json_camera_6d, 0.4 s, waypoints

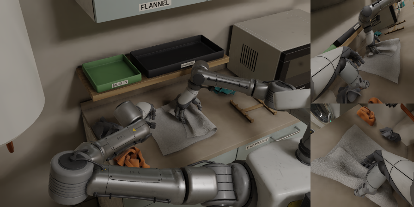R 171 55 1507, 30 67 68, -86 50 -11, 78, tips 11 2 133, 25 96 136, 7 96 135, -11 99 132. L -28 84 1285, 8 62 78, -30 76 -58, 59, tips 12 -13 134, 25 -89 136, 7 -89 135, -12 -89 131. Base. Camera 996, -1 -80 -61
{"right": {"position": [0.171, 0.055, 1.507], "rotation": [0.412, 0.553, -0.724, -0.861, 0.497, -0.111], "gripper": 0.078, "thumb": [0.011, 0.002, 0.133], "index": [0.025, 0.096, 0.136], "middle": [0.007, 0.096, 0.135], "ring": [-0.011, 0.099, 0.132]}, "left": {"position": [-0.028, 0.084, 1.285], "rotation": [0.952, 0.182, -0.248, -0.296, 0.762, -0.576], "gripper": 0.059, "thumb": [0.012, -0.013, 0.134], "index": [0.025, -0.089, 0.136], "middle": [0.007, -0.089, 0.135], "ring": [-0.012, -0.089, 0.131]}, "base": [0.000, 0.000, 0.000]}

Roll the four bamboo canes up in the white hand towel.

{"right": {"position": [0.171, 0.057, 1.509], "rotation": [0.413, 0.551, -0.725, -0.860, 0.497, -0.113], "gripper": 0.060, "thumb": [0.012, 0.025, 0.134], "index": [0.024, 0.087, 0.136], "middle": [0.007, 0.091, 0.135], "ring": [-0.011, 0.098, 0.132]}, "left": {"position": [-0.029, 0.084, 1.286], "rotation": [0.951, 0.182, -0.248, -0.296, 0.762, -0.576], "gripper": 0.059, "thumb": [0.013, -0.013, 0.134], "index": [0.025, -0.089, 0.136], "middle": [0.007, -0.089, 0.135], "ring": [-0.011, -0.090, 0.131]}, "base": [0.000, 0.000, 0.000]}
